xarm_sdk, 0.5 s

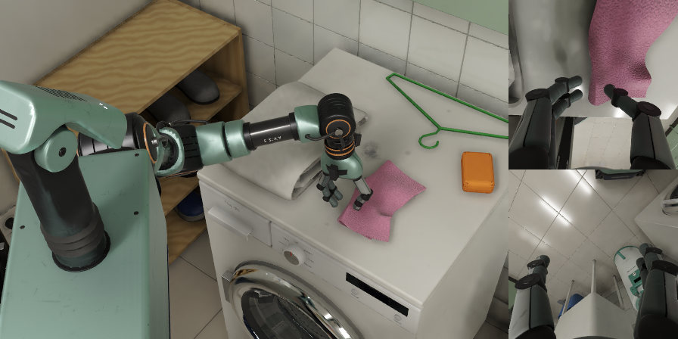R 543 -237 54, 0 0 -100, 0 100 0, 126, tips 0 -75 146, 12 74 147, -12 74 147. L 468 435 44, 10 -7 -99, 78 -61 12, 31, tips 0 25 145, 12 -24 147, -12 -23 147. Camera 249 -523 1219, 2 68 -74, 99 -11 -7
right.set_servo_cartesian([543.2, -236.7, 53.6, -179.9, -0.1, -180.0])
right.set_gripper_position(850)
right.move_thumb(0.0, -74.9, 145.6)
right.move_index(11.5, 73.6, 146.7)
right.move_middle(-11.5, 73.6, 146.7)
left.set_servo_cartesian([468.4, 435.4, 44.2, 173.0, -0.1, 52.0])
left.set_gripper_position(210)
left.move_thumb(0.0, 24.5, 145.3)
left.move_index(11.5, -24.0, 146.8)
left.move_middle(-11.5, -23.5, 147.0)

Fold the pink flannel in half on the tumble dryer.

right.set_servo_cartesian([543.9, -236.6, 53.3, -179.9, -0.1, -180.0])
left.set_servo_cartesian([467.3, 434.5, 27.3, 173.0, 0.1, 52.0])
left.move_thumb(0.0, 25.4, 145.4)
left.move_index(11.5, -23.9, 146.9)
left.move_middle(-11.5, -23.3, 147.0)
